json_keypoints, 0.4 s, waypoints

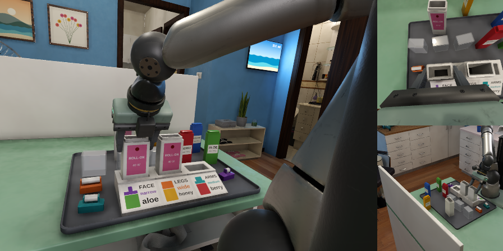R 368 28 119, 53 -11 -84, -21 -98 0, 60. Base. Camera -59 220 277, 76 -61 -22, -61 -79 9
{"arm": {"points": [304.8, 41.3, 220.2, 376.1, 67.2, 119.0, 359.8, -11.0, 118.9]}, "base": [0.0, 0.0, 0.000]}

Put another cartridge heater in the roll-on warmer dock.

{"arm": {"points": [305.0, 41.2, 219.3, 377.7, 74.0, 118.1, 358.4, -17.9, 118.0]}, "base": [-0.1, -0.1, 0.000]}
